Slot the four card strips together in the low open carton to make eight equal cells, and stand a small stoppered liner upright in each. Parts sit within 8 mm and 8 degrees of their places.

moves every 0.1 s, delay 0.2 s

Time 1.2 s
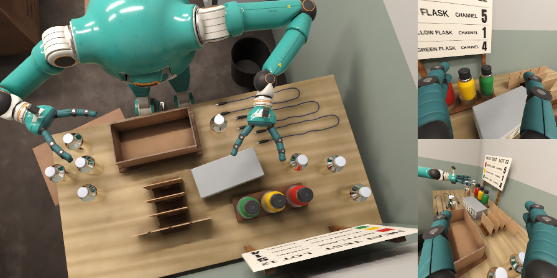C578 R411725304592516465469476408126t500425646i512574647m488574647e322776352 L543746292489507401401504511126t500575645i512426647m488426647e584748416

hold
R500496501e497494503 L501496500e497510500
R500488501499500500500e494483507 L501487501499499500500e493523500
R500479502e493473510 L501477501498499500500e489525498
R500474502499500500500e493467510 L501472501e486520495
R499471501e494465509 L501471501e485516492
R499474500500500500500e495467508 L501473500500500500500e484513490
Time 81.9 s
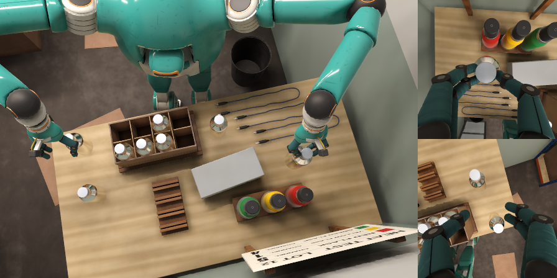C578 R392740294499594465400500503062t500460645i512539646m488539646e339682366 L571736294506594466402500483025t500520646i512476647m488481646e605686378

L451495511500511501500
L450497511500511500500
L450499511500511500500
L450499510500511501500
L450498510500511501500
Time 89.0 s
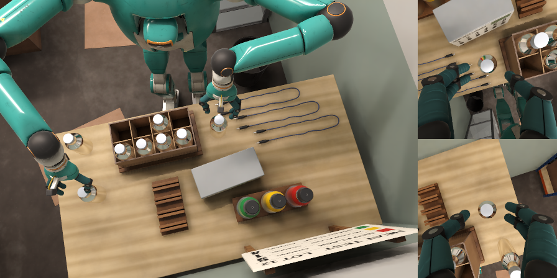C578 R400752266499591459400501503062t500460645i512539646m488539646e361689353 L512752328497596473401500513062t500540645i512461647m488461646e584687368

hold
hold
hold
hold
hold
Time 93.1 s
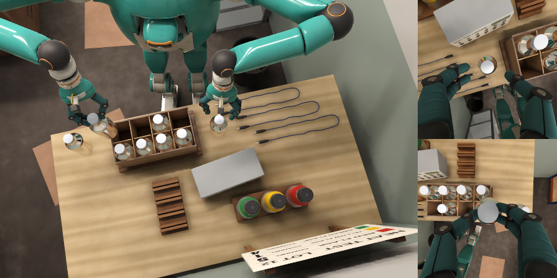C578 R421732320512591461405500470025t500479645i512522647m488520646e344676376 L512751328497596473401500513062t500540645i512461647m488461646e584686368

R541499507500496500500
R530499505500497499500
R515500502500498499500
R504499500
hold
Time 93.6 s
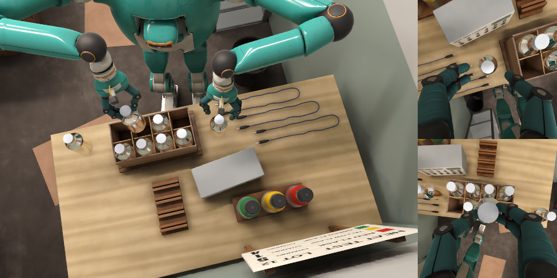C578 R442732325515591462407500463025t500479645i512522647m488520646e360672361 L512751328497596473401500513062t500540645i512461647m488461646e584687368

hold
hold
R500508500
R501517500501500501500
R501521500
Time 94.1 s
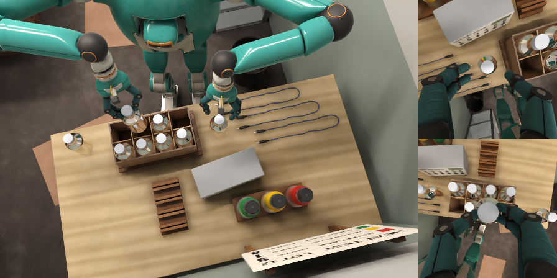C578 R442732325516591462407500462025t500479645i512522647m488520646e360672361 L512751328497596473401500513062t500540645i512461647m488461646e584687368

R500521500
R499525500
R500531501e503512492
R500538500e505515490
R500542500
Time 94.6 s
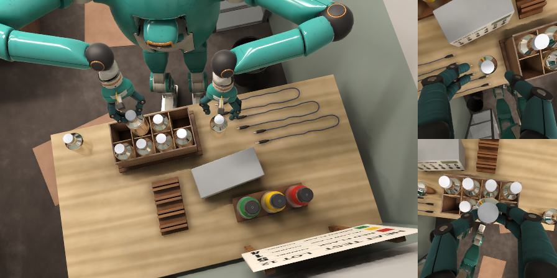C578 R442745325515592463407500462025t500479645i512522647m488520646e361677357 L512751328497596473401500513062t500540645i512461647m488461646e584687368

R500538500
R500531501
R500521500
R500514500
R500506500
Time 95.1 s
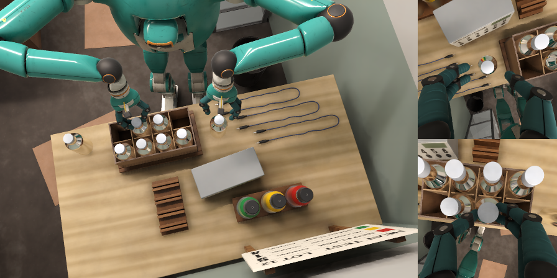C578 R443765325515592464407500462025t500479645i512522647m488520646e363687351 L512751328497596473401500513062t500540645i512461647m488461646e584687368

hold
hold
Rt500509497i500492498m500494499 L499508499t500496500i500504500m500504500
Rt500503499i500497499m500498499 L499517498t500495500i500505500m500505500
R500498500t500499500i500501500m500501500 L499523498t500495500i500505500m500505500
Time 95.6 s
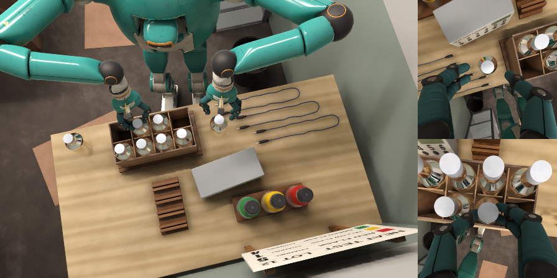C578 R443767325515592463407500462025t500479645i512522647m488520646e363690350 L512752328497596473401500513062t500540645i512461647m488461646e584687368

R499495500500501501500t500498500i500502500m500502500 L499525499t500495500i500505500m500505500
R498485500500503501500t500497500i500503500m500503500 L499523500t500495500i500505500m500505500
R494474498501507500500t500496500i500504500m500504500e497481508 L500520501t500495500i500505500m500505500
R481470495501511500500t500488500i500511500m500512500 L500515501t500495500i500505500m500505500
R468473492501514500500t500485500i500513500m500515500 L500509500t500495500i500505500m500505500
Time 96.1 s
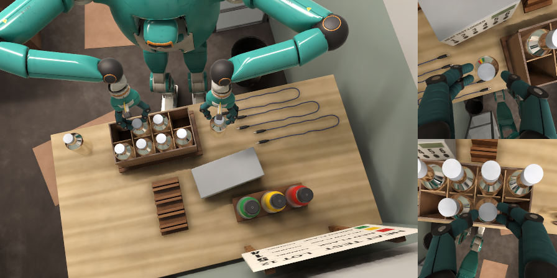C578 R442762325513592463406499465031t500475646i512525647m488523646e363688351 L512764327497596473401500513047t500532645i512468647m488468647e583693365

R458484490502514500500 L499504500t500495500i500506500m500505500
R454495488502513500500m500507500 Lt500495500i500506500m500505500
R452502487501512500500 Lt500495500i500506500m500505500
R451504488501511500500e476502527 Lt500495500i500506500m500505500
R452504488501511500500 Lt500498500i500501500m500505500
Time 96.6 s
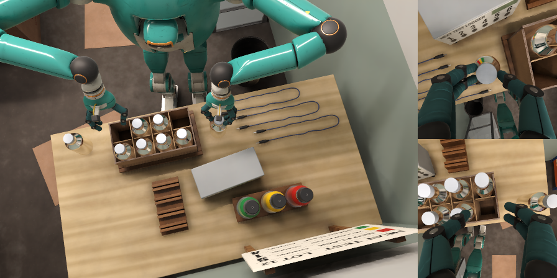C578 R421753320504593463401500490060t500460646i512538647m488538646e352682363 L512768327497596473401501512032t500525645i512476647m488476647e583696364

R452504488501511500500 Lt500501500m500505500
R452505488501511501500 Lt500501500m500505500
R454504488501511501500 L500499500t500497499i500503499m500501500
R462503490501509501500 L500496500t500491498i500507498m500503499
R473502494500506500500 L500491499t500490497
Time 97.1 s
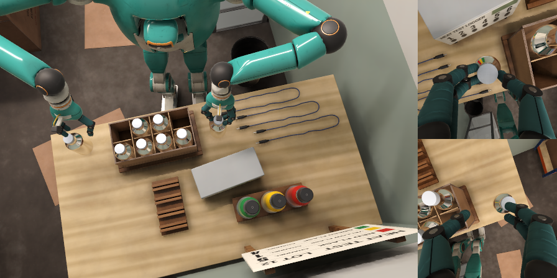C578 R394756313497594465401500511061t500460646i512538647m488538646e340685377 L512768327497596473401500512029t500525646i512477647m488481647e583696364

R486501497500503500500 L501478499500502500500t500491497i500507498m500505498
L501466500500504500500t500491497i500508498m500506498e503480510
R500500500 L500456500500506500500t500491497i500509497e502476512
L497449499500508500500t500490496i500510497m500507497e499477510
L487449500500509500500t500488496i500511497m500508497e494480502
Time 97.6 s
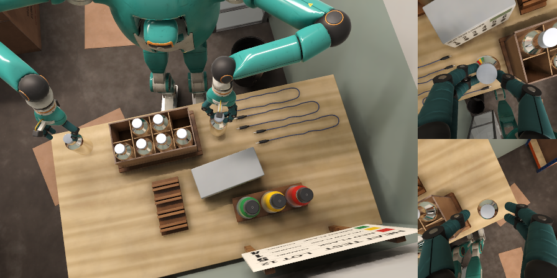C578 R384757311494594466402500519061t500460646i512538647m488538646e337686382 L512753327495596473402500518026t500522645i512477647m488481647e584688368

L476455502501509500500e486481492
L464463503500509500500
L454474505500509500500
L449483506500509500500
L450491506500509500500
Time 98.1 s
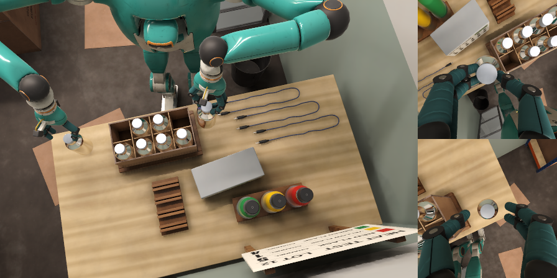C578 R384757311494594466402500519061t500460646i512538647m488538646e337686382 L496731329490596474406500535025t500522645i512478647m488481646e574678362

L460501505500507500500
L473508503500505501500e479500487
L487507502500503501500e490501494
Le498500499
hold
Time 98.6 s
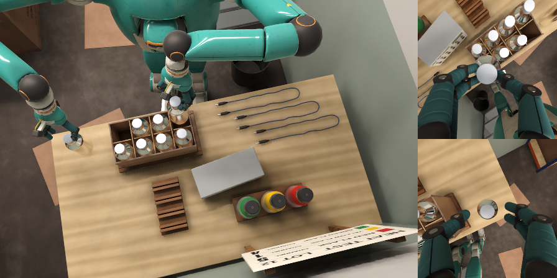C578 R384757311494594466402500519061t500460646i512538647m488538646e337686382 L477731332488596476411500546025t500522645i512478647m488481646e559676352

hold
hold
L500508500
L499516501
L499519501500500499500
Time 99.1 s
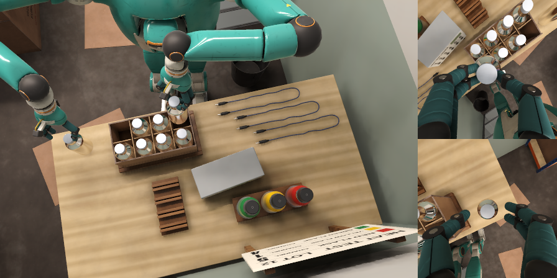C578 R384757311494594466402500518061t500460646i512538647m488538646e337686382 L477731332487596476411500546025t500522645i512478647m488481646e559676352

L499520500
L500526501
L500531501
L500538501e499517493
L500542501e498519493
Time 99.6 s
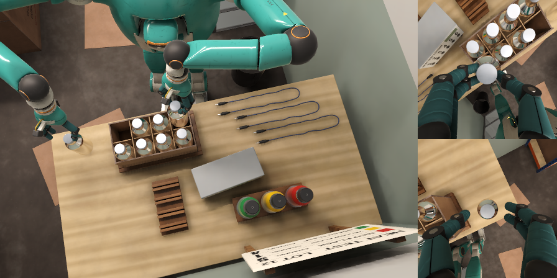C578 R384757311494594466402500518061t500460646i512538647m488538646e337686382 L477744332488596476411501546025t500522645i512478647m488481646e558682349

L500537501500500501500
L499528501
L500520501
L500513501
L500507501
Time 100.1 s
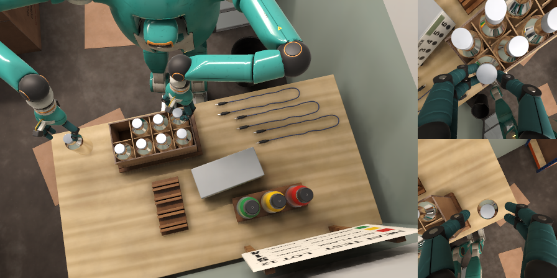C578 R384757311494594466402500518061t500460646i512538647m488538646e337686382 L477764332488596476411501546025t500522645i512478647m488481646e557692346

hold
hold
R501506501t500504500i500496500m500496500 Lt500491497i500508497m500506498
R501512502t500505500i500495500m500495500 L500500500t500497499i500503499m500502499
R501517502t500505500i500495500 L500499500t500501500i500499500m500499500
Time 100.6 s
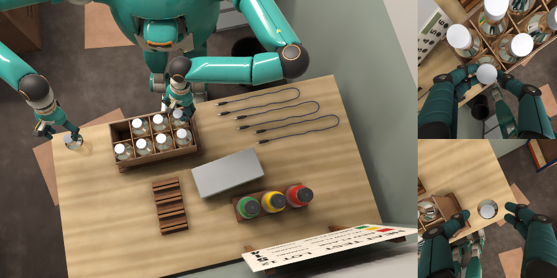C578 R384757311494594466402500519061t500460646i512538647m488538646e337686382 L477766332488596475411501546025t500522645i512478647m488482646e557695345

R501519502t500505500i500495500m500495500 L501497500t500502500i500498500m500498500
R501518501t500505500i500495500m500495500 L503487500499499500500t500503500i500497500m500497500
R500515501t500505500i500495500m500495500 L507476498499497500500t500504500i500496500m500496500
R500511500t500505500i500495500m500495500 L517470496499494500500t500512500i500489500m500487500
R500507500t500505500i500495500m500495500 L528470493498493501500m500487500
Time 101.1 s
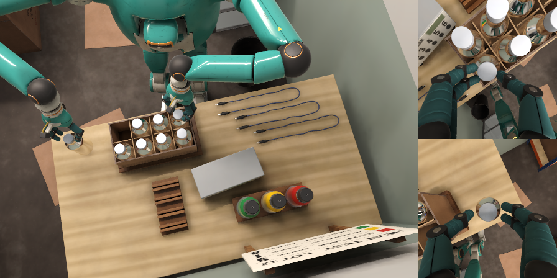C578 R385767312494594466402500519045t500468646i512531647m488531646e337689380 L478760332488596474410501544032t500526645i512474647m488478646e559691347

R500503500t500505500i500494500m500495500 L536474492498493501500m500489500e532484526
Rt500506500i500494500m500495500 L541480492499493500500e534487529
Rt500505500i500494500m500496500e502496499 L542484491499493500500
R500500500t500505500i500494500m500496500 L542486491498493500500
Rt500501500i500499500m500496501 L542485491498494500500
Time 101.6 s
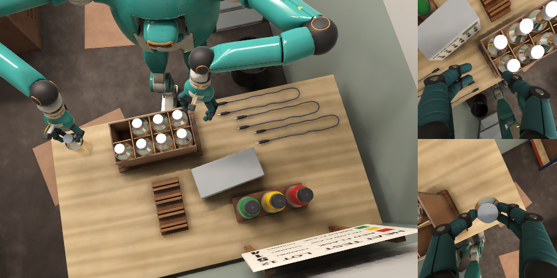C578 R385769312494594466402500519031t500475646i512523647m488524646e337690379 L496748328490595471406500533054t500536645i512465647m488465646e572685357

Rm500496500 L541487492499494500500
Rm500495500 L533489493499495500500
Rt500504499i500496499m500498499 L523493495500497500500
R500496500t500509497i500492498m500496498 L512496496500498500500
R500491500t500511496i500491497m500495498
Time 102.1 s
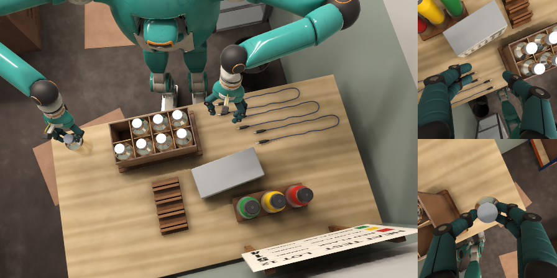C578 R385769312494594466402500519028t500476646i512523647m488520647e337688379 L516741323492594467403500523054t500536645i512465647m488465646e587683374

R500481500500498500500t500510497
R500470500500496500500
R500460500500494500500t500510497m500494498 L500500501
R502453500500493500500t500511497i500491498m500493498
R509453502500492500500t500512496i500490497m500492498
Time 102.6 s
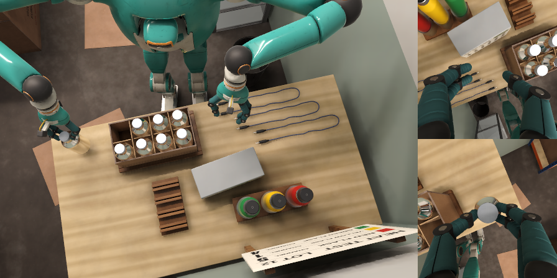C578 R385759312495594466401500514026t500477645i512522647m488520646e337686382 L518740322492594467402500522054t500536645i512465647m488465646e589683376

R517456504500491500500t500513496i500489497
R528465506500490500500
R539475508500490500500t500512496m500491497e512487487
R545486510501491500500
R547492511500492500500
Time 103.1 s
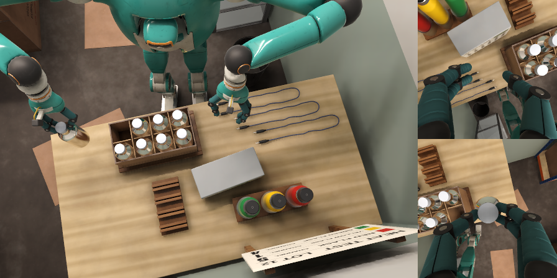C578 R395736314501594465400500497025t500478645i512522647m488520647e337681384 L518740323492594467402500522054t500536645i512465647m488465646e589683376

R547496511500493500500
R546495511500493500500
R538497509500494500500e519489481
R527497506500496500500
R514498504
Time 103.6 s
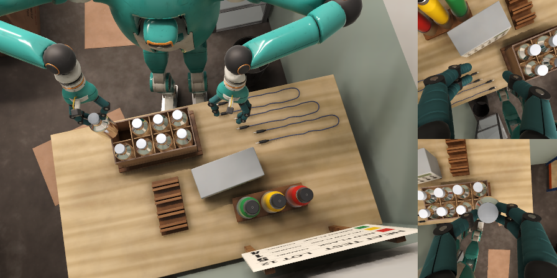C578 R420732320506594466402500482025t500478645i512522647m488520646e348675371 L518740323492594467402500522054t500536645i512465647m488465646e589683376

R504498501500499499500
hold
hold
hold
hold
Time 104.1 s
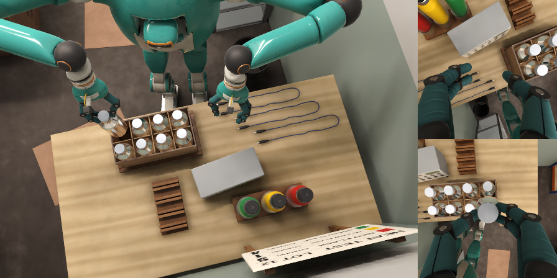C578 R425732321507594466402500480025t500478645i512522647m488520646e352673368 L518740323492594467402500522054t500536645i512465647m488465646e589684376

R499508500
R499517500501500501500
R500521500
R501521500
R500525500
R500531500
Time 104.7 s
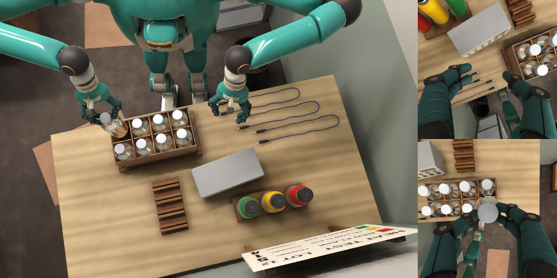C578 R425738321506594467402500480025t500478645i512522647m488520646e352675366 L518740323492594467402500522054t500536645i512465647m488465646e589684376

R500538500
R500542500e502516490
R500539500e502514491
R500530501
R499521501
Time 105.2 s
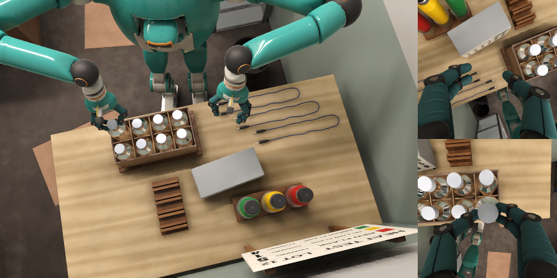C578 R425756321506594468402500480025t500478645i512522647m488520646e353683361 L518740323492594467402500522054t500536645i512465647m488465646e589684376

R500514500
R500507500
hold
hold
hold
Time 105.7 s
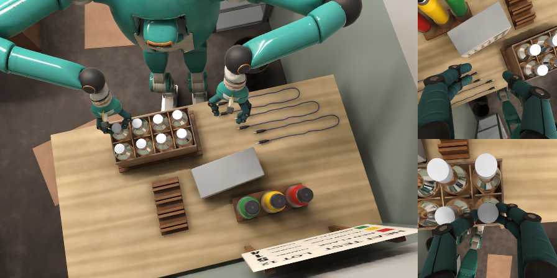C578 R426767321507594467402500480025t500478645i512522647m488520646e354688359 L518740323492594467402500522054t500536645i512465647m488465646e589683376

Rt500506498i500494498m500496499
R500500500t500499500i500499500m500499500
R500499500t500499500i500502500m500502500
R499496499t500498500i500503500m500503500
R498485498500501500500t500497500i500504500m500504500
R496473496499503500500t500492500i500507500m500508500
R489465491499504500500t500488500i500511500m500513500
